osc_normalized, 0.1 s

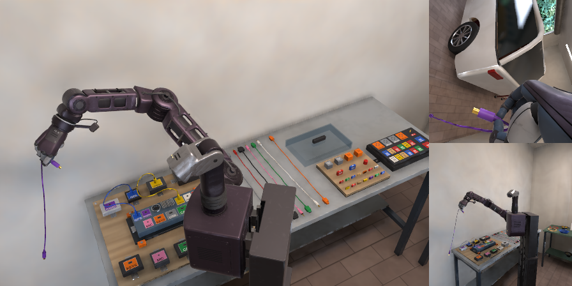R 567 -42 532, 50 6 -86, 0 100 7, 0, tips 14 30 91, 16 44 92, 6 38 52, -8 36 47, -19 35 42. Base. Camera -165 638 1311, 23 -72 -65, -96 -26 -6

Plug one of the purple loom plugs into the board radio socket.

[0.000, 0.000, 0.000, 0.000, 0.000, 0.000, 1.00, 0.000, 0.000, 0.000, 0.000, 0.000, 0.000, 0.000, 0.000, 0.000, 0.000, 0.000, 0.000, 0.000, 0.000, 0.000, 0.000, 0.000, 0.000]
